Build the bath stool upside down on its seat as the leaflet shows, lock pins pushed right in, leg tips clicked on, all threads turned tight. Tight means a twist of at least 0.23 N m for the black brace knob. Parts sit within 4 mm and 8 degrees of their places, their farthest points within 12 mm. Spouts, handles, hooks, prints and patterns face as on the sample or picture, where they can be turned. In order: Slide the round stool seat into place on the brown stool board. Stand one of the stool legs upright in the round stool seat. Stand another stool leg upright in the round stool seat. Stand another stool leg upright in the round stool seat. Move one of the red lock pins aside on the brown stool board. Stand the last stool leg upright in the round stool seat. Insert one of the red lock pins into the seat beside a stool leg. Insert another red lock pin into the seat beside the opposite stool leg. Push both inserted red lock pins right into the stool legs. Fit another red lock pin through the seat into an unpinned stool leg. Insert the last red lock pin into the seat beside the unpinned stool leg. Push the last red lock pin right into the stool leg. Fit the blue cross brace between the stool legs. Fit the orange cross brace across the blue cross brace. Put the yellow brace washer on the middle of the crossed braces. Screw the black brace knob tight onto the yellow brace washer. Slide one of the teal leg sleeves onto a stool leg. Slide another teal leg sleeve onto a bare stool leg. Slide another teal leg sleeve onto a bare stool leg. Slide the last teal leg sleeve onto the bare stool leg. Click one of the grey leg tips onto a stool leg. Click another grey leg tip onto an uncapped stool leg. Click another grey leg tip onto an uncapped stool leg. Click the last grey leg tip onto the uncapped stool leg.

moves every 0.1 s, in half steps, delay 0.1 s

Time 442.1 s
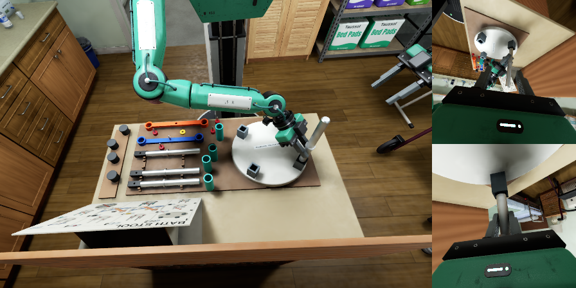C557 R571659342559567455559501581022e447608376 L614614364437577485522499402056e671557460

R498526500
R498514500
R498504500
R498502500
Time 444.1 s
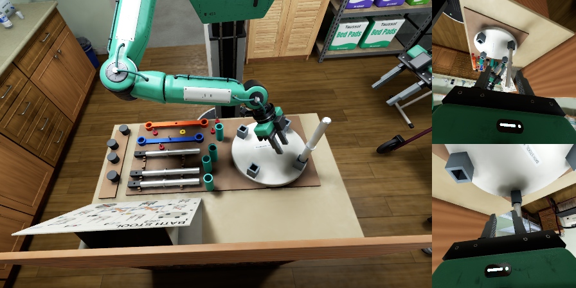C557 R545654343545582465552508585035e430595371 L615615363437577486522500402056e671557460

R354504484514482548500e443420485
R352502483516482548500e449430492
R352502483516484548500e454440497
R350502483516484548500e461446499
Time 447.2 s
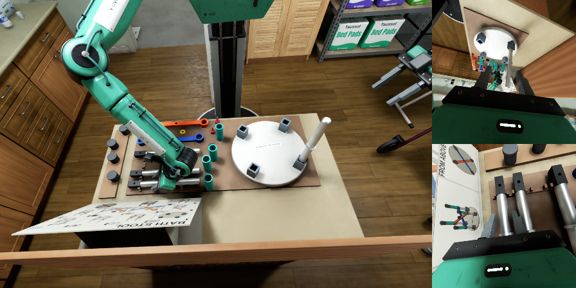C557 R431686328433574497495500600035e412581370 L615615363437577486522500402056e671557461

hold
hold
R498498500500500500465
hold
hold
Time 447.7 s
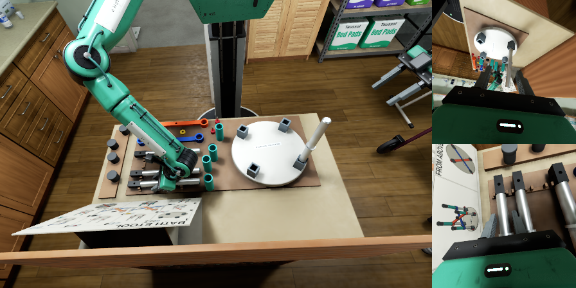C557 R431686328433574498496499600027e413582370 L615615363437577486522500402056e671557461

hold
R499490502
R499474502e497480495
R501446504498500499500e483460496
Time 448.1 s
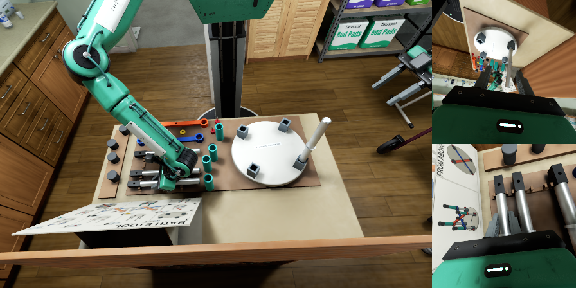C557 R431685328432574498496499600022e413581370 L615615363437577486522500402056e671557461

R505414511496502493500e459442502
R509392527496506484500e433428514
R516382548494510475500e413422530
R525380562489512466500e409426541 L497496503
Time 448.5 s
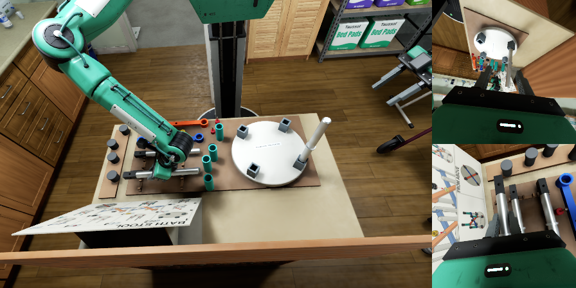C557 R433667331438579497499503600022e404570371 L615615363437577486522500402056e671557461

R535380568489514462500
R554394569488516460500
R583412568488516458500
R608438564489516455500
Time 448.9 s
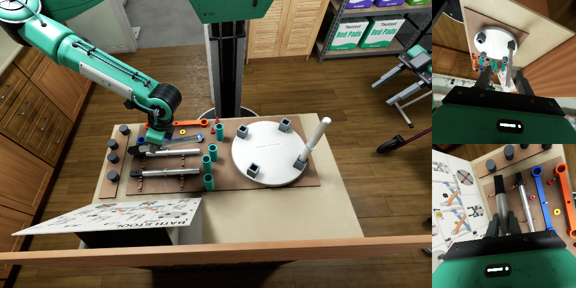C557 R443644345462592494510511599022e385556381 L615615364437577486522500402056e671557461

R629464557490514457500e507508494
R638486551488514460500e531518476
R644498549489514462500e543528467
R643500547490514461500e551536465
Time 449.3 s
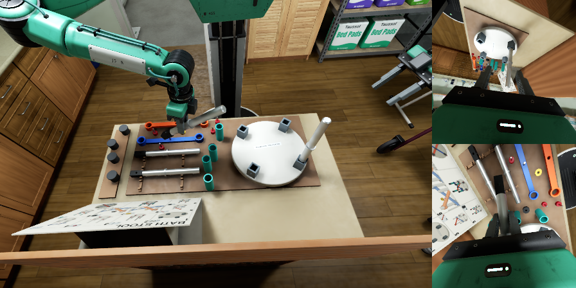C557 R470638356490599487524515596022e386557380 L615615363437577486522500402056e671557460

R643500547490512461500e561544464
R643500547489512462500e568552465
R643498545489512462500e578554466
R643498547489512462500e583560469
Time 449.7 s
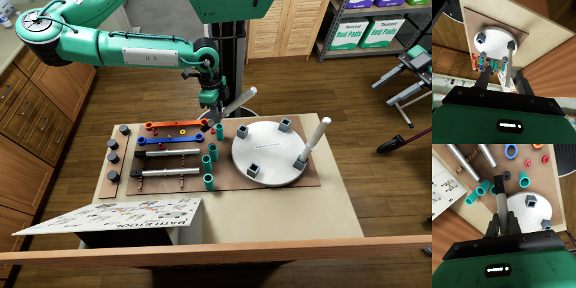C557 R500638365514597480537514592022e398565373 L615615363437577486522500402056e671557460

R643498547488514460500e589570476
R641498546488514460500e593574483
R640494544489512462500
R640494544489512462500
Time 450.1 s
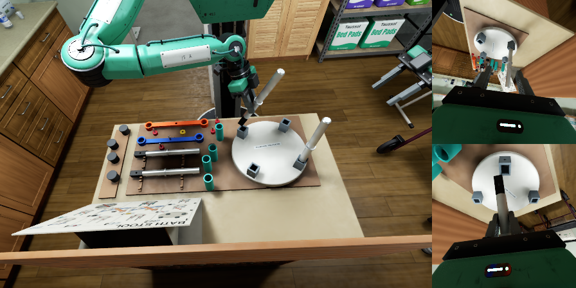C557 R530637374537587469549510587022e417579368 L615615363437577486522500402056e671557460

R641496546489512462500e610588512
R625498541489512466500e602578520
R603506534491510471500e584568525
R570518524493508479500e555554524
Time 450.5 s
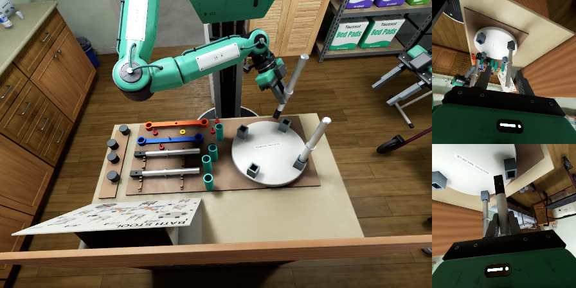C557 R557637383554573459558503582022e439595369 L615615363437577486522500402056e671557460

R534528514
R510526506
R500514502500500498500
R499504502
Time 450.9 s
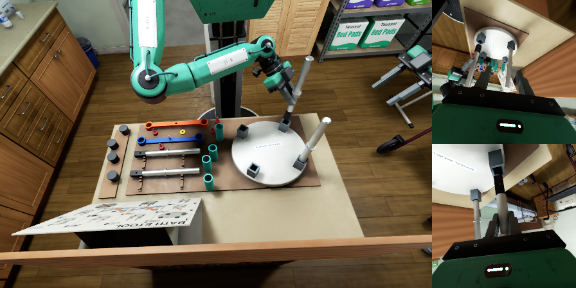C557 R564642385558569456560501580022e446603373 L615615363437577486522500402056e671557460

hold
hold
hold
hold
hold
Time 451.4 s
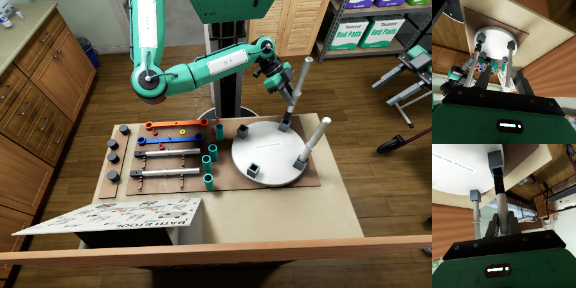C557 R565642385558568456560501580022e446604374 L615615363437577486522500402056e671557460

R498508500
R499516502500498498500
R499522502
R499522502498498500500
R496526501
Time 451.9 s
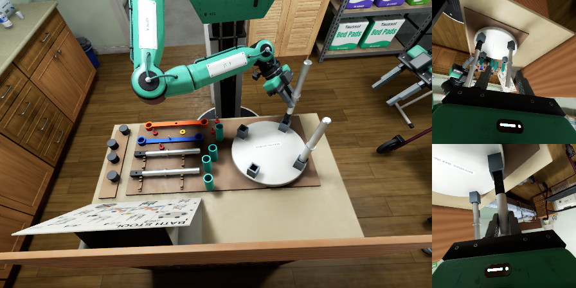C557 R565645385559568456559500581022e445606375 L615615363437577486522500402056e671557460

R497528503500500500500e499508506
R496532501e499510506
R498538500e500514508
R498542500e501518512
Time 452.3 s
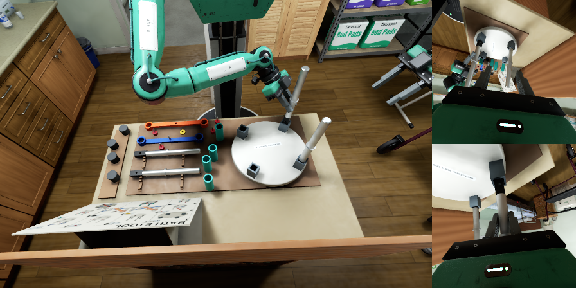C557 R565651385559568456559501581022e445608376 L615615363437577486522500402056e671557460

R498542500e499516513
R498542500e501516512
R498540500e501516512
R498536500e502514510
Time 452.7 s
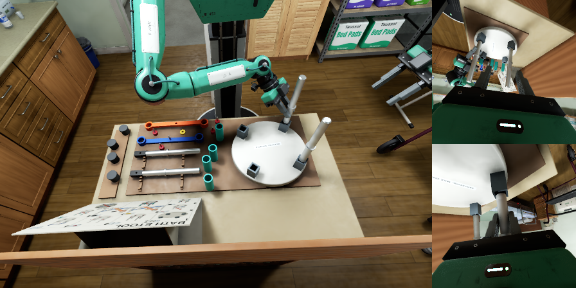C557 R565659385559567456559501581022e444611378 L615615363437577486522500402056e671557460

hold
R500534500
R498528500
R498516500
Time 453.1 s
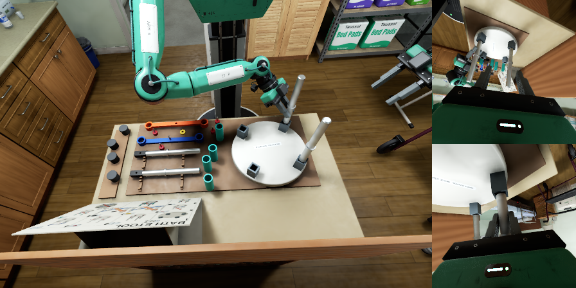C557 R565659385560566456559501581022e444612379 L614615364437577485522500402056e671557460

R498506500
R498504500
hold
hold
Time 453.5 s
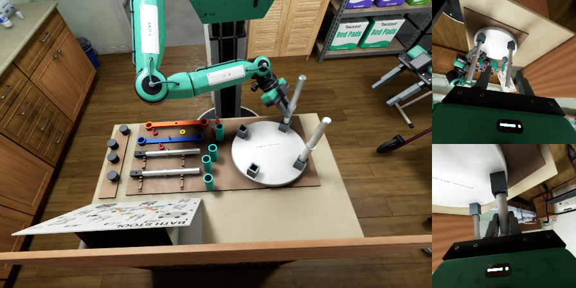C557 R565659385560567456559501581022e444612379 L615615363437577486522500403056e671557460

hold
R498504500500500502513
hold
R499502502
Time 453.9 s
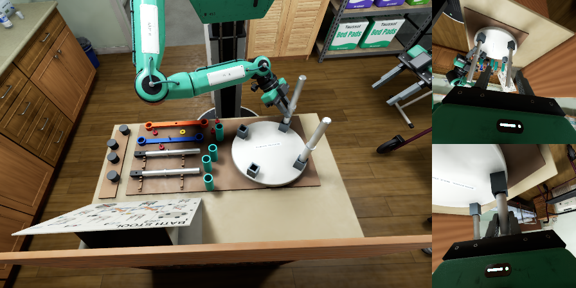C557 R565659385560567456559501581026e444612379 L615615363437577486522500402056e671557460

hold
R497496503
R488488509
R477478514
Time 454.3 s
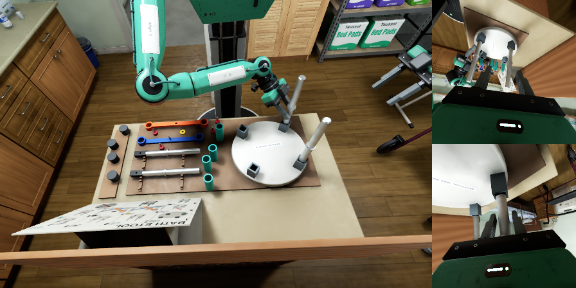C557 R565659385559568456559501581035e444612379 L615615363437577486522500402056e671557460

R452470514501498506500e470474485
R427468505506496515500e454452472
R399484484509490527500e435428462
R380502464511486538500e425410461
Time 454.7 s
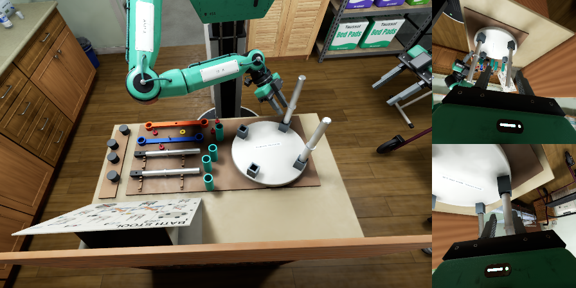C557 R555654387556571458557503582035e438607376 L615615363437577486522500402056e671557460

R366510450513484546500e421398464
R364510449513484546500e427396473
R362512449515484546500e434402483
R360512450516484548500e440408490
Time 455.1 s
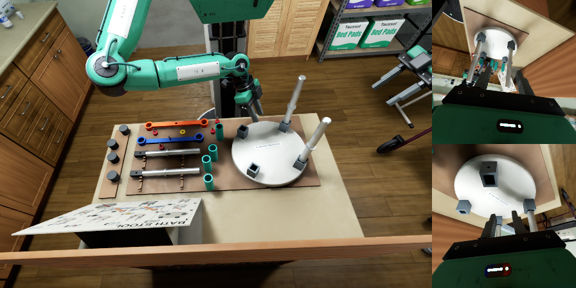C557 R529655378536588470546511588035e422587369 L615615363437577486522500402056e671557460

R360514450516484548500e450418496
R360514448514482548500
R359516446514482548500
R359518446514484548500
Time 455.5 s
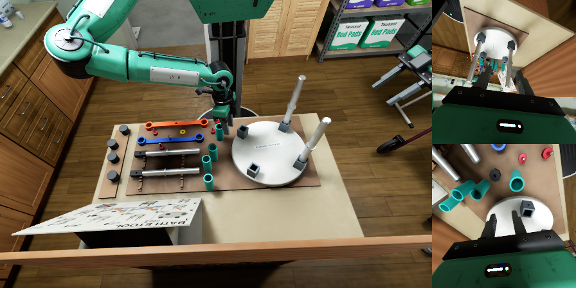C557 R500658367507598483531514594035e410570368 L615615363437577486522500402056e671557460

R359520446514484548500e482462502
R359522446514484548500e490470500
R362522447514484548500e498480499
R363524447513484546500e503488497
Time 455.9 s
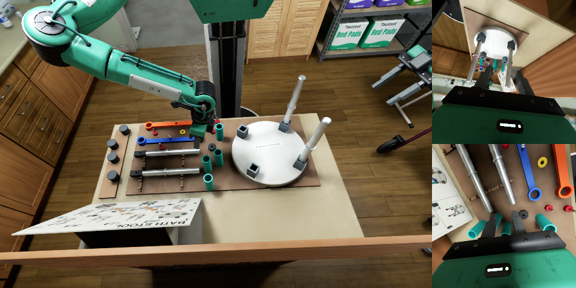C557 R471663355475596492515512598035e405562369 L615615363437577486522500402056e671557460

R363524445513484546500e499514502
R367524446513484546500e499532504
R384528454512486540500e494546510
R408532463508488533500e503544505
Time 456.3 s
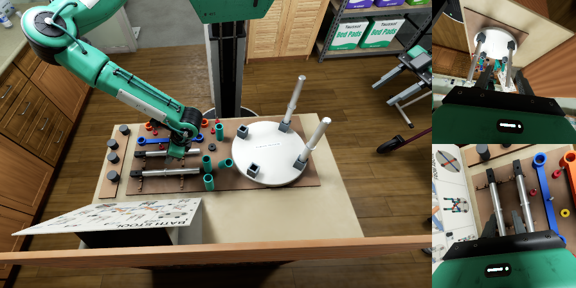C557 R444668344446584497500504600035e403564370 L615615363437577486522500402056e671557461

R444534481505494519500
R478532493
R495520497499498502500
R498510500
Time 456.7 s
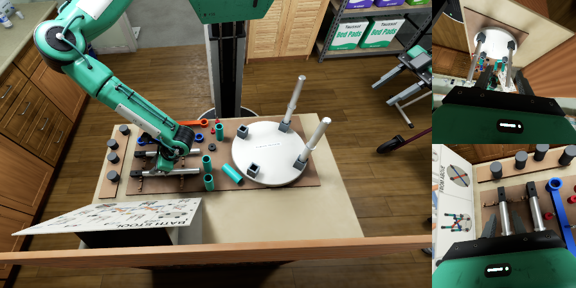C557 R431674339434575498495499600035e404571371 L615615363437577486522500402056e671557461

hold
hold
hold
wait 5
R498510500
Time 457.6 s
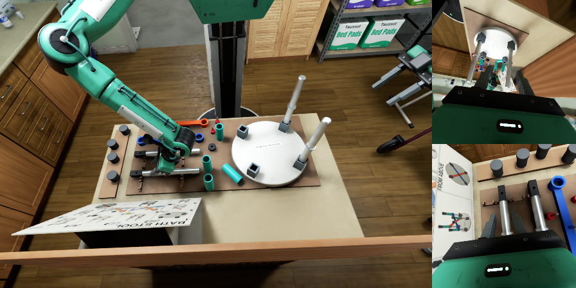C557 R431676339433574496494500600035e405572371 L615615363437577486522500402056e671557461

R498522500500502500500
R499534502
R499540502e517538502
R499538502e508540508
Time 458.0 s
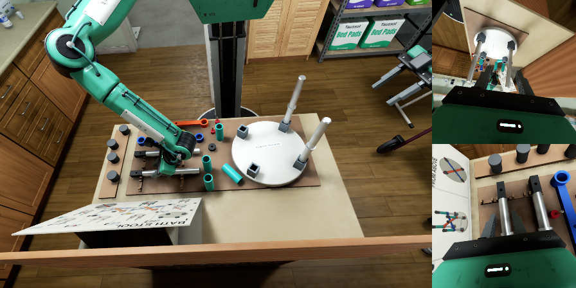C557 R431681339433574497495499600035e406575371 L615615363437577486522500402056e671557461

R498528500498500500500e506536509
R496514501e503522505
R498502500500500500500
hold
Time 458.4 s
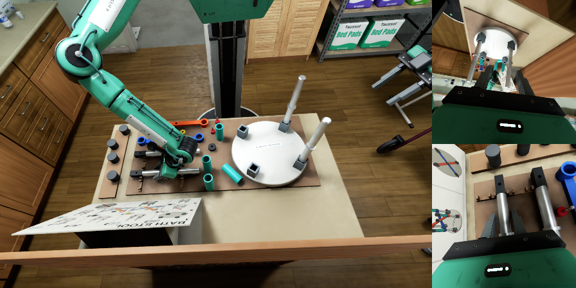C557 R431686339433574497496500600035e407581372 L615615363437577486522500402056e671557461

hold
R499500502500500500465
hold
hold
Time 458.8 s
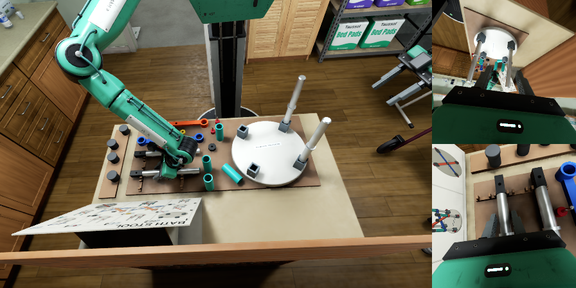C557 R431686339433574498496499600024e407582372 L615615363437577486522500402056e671557461

hold
R499496502
R499484502
R498466500
R501438494496504493500
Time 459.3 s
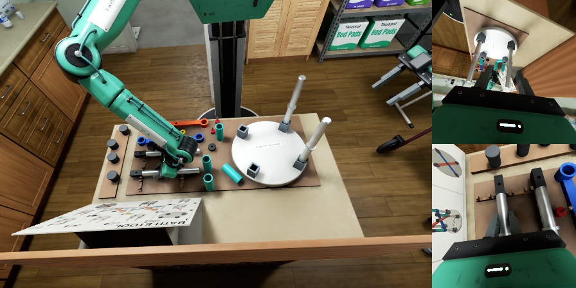C557 R431685339432574497496499600022e407581372 L615615363437577486522500402056e671557461

R506414482494506485500
R516410463490512467500e448438513
R522420445486516452500
R525426434482520445500
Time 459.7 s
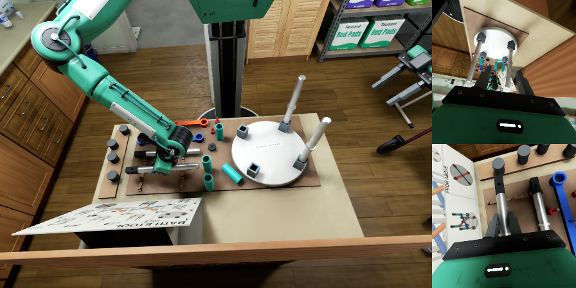C557 R433670335442581497500504600022e398571374 L615615363437577486522500402056e671557461

R527426434482520443500
R534426436482520443500
R541426441482520443500
R553430448482520443500
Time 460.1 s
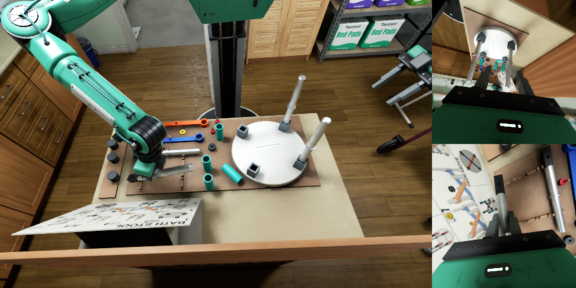C557 R439655321478597492518512598022e385564381 L615615363437577486522500402056e671557461

R568434459482518443500e476498520
R593442477482518445500e488504511
R614450497483518449500e497514505
R628468520487516456500e509522496
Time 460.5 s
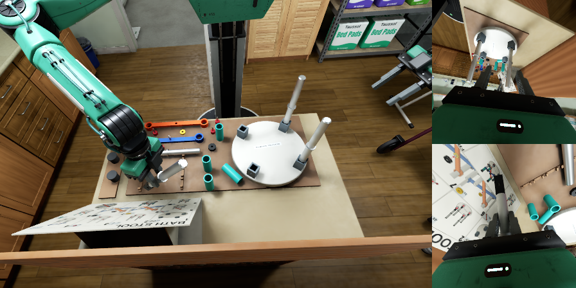C557 R454641312516597480537513592022e380563386 L615615363437577486522500402056e671557461

R633484539489512466500e521530487
R634494550491510471500e530532480
R632498552491508473500e537536476
R630496552493508473500e545542474
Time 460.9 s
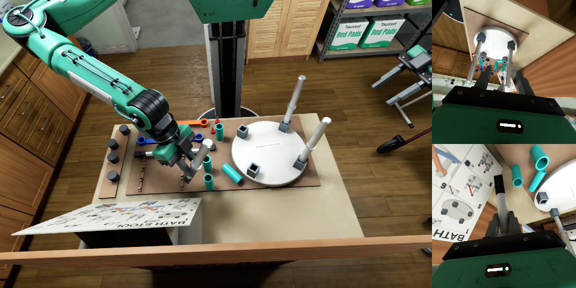C557 R481637318538587469549509587022e383568384 L615615363437577486522500402056e671557460

R628496553493508473500e552552475
R626496551492508475500e556560478
R621496549492508475500e562570483
R603502541493506479500e559564488
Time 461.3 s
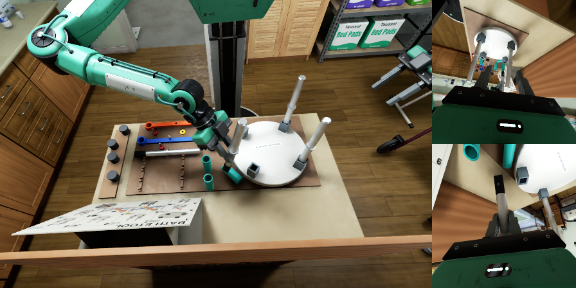C557 R509637328552577462556504583022e393579379 L615615363437577486522500402056e671557460

R576514531496506484500
R540522519498504490500
R513530509
R499520502
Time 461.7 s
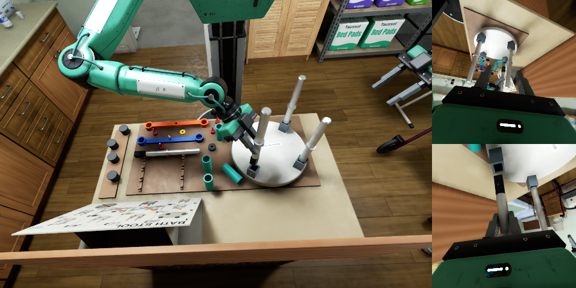C557 R527639335558569457559500580022e403591378 L615615363437577486522500402056e671557460

hold
R499498502
R499498502
hold
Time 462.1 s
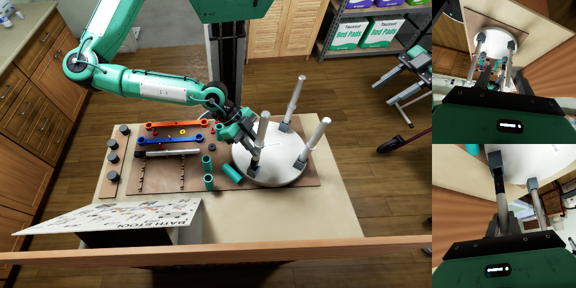C557 R527642335559568457559500580022e404593379 L615615363437577486522500402056e671557460

hold
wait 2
R499508502
R498518500
R498522500498498500500
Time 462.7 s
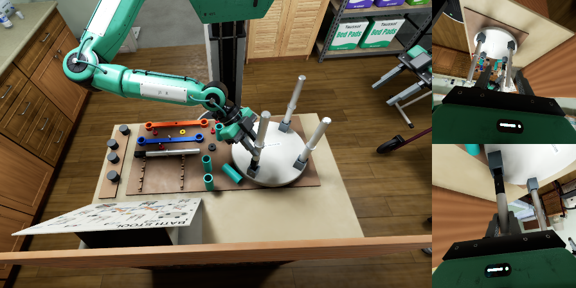C557 R527643335559569457559500581022e404593379 L615615363437577486522500402056e671557460

R498522500
R499524502
R497526503
R497534503
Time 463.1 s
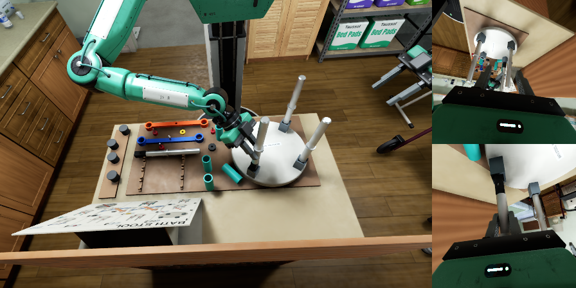C557 R527648334559568457558501581022e404596380 L615615363437577486522500402056e671557460

R496542501
R496544501
R496544501e511514503
R496544501
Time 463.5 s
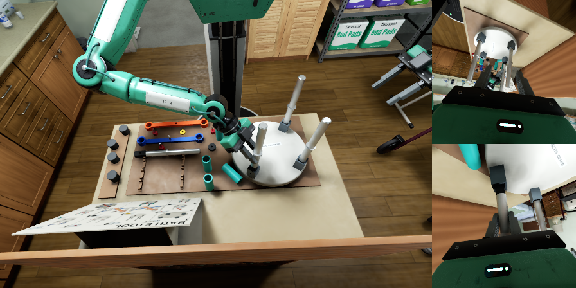C557 R527655335559568457558501581022e405600382 L615615363437577486522500402056e671557460

R496540501
R497534503
R496536501
R498532500
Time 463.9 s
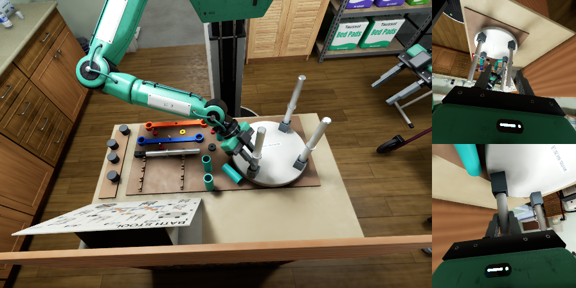C557 R527659335560567456558501581022e406602383 L615614364437577485522499402056e671557460

R498526500
R496514501
R496504501
R496502501
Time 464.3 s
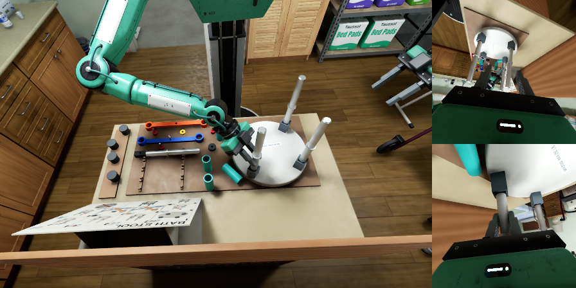C557 R527659335560567456558501581022e406602383 L615615363437577486522500402056e671557460

hold
R497502503
hold
R497502503502502501510
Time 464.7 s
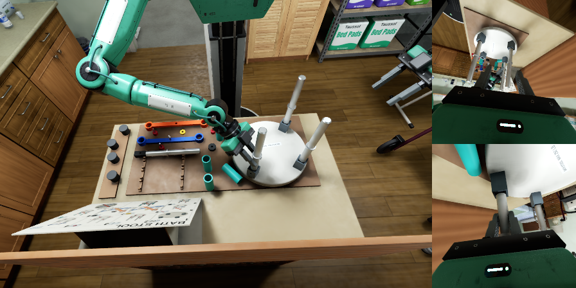C557 R527659335559568457558501581022e406601382 L615615363437577486522500403056e671557460

hold
R497496503500500500500
R488486509
R475476516500500500500
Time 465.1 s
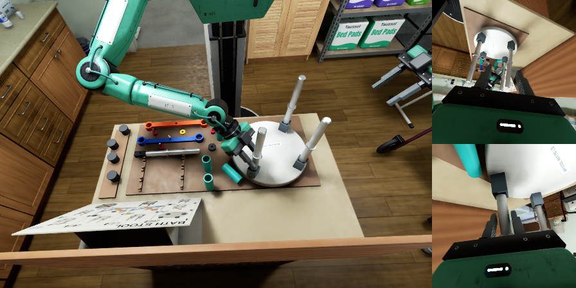C557 R527659335559569457559500581032e406601382 L615615363437577486522500402056e671557460

R449470527505506503500
R425474537512512505500e443472518
R395494542521522511500e432470527
R375516545529532516500e430472536
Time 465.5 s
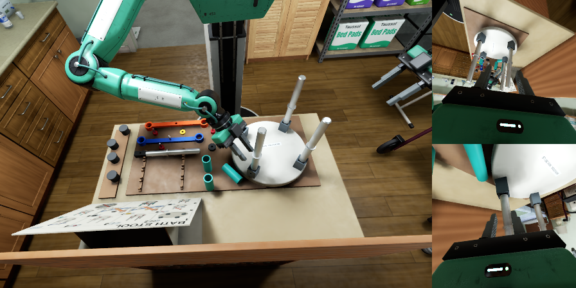C557 R517654340555571457562499578032e397598385 L615615363437577486522500402056e671557460

R363526546533536519500e430472542
R358528549533538519500e431468546
R358528549535538518500
R358528551535538518500
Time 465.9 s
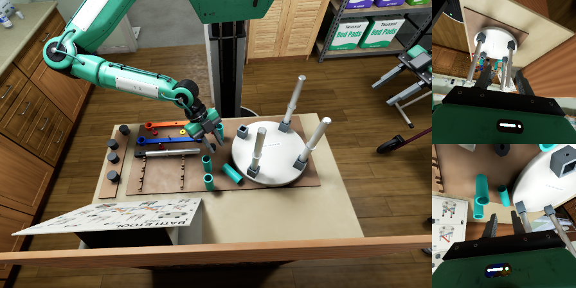C557 R490658349536586463580492559032e382591394 L615615363437577486522500402056e671557460

R358528551536538520500
R358528551536540520500
R358526551536540520500e452460547
R362526550533538519500
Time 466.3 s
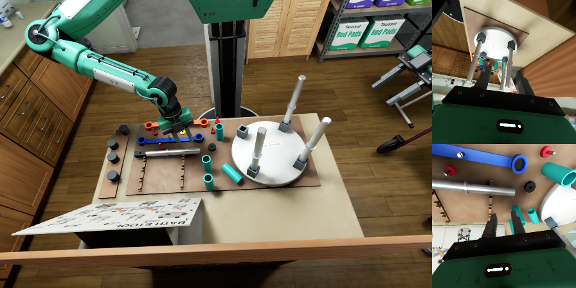C557 R460664359515597479594492533032e369585406 L615615363437577486522500402056e671557460

R381530544529532516500
R406534535524526513500
R446536522515516509500
R478534510
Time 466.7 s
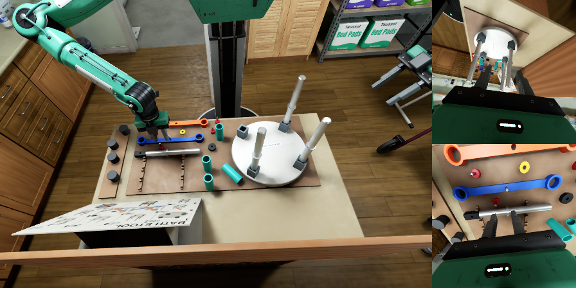C557 R436670368501600497600499509032e361579415 L615615363437577486522500402056e671557460

R495522503
R499508502500500500500
hold
hold
